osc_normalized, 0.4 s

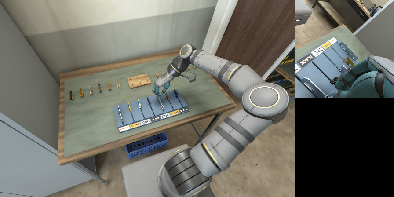R 408 -66 92, -2 6 -100, -1 100 6, 2, tips 13 32 105, 20 48 105, 5 47 105. Base. Camera 10 133 623, 58 -20 -79, -32 -95 0

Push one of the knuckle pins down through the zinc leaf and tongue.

[0.006, 0.010, -0.058, 0.000, 0.000, 0.000, 1.00, 0.000, 0.000, 0.000, 0.000, 0.000, 0.000, 0.000, 0.000, 0.000, 0.000, 0.000, 0.000]
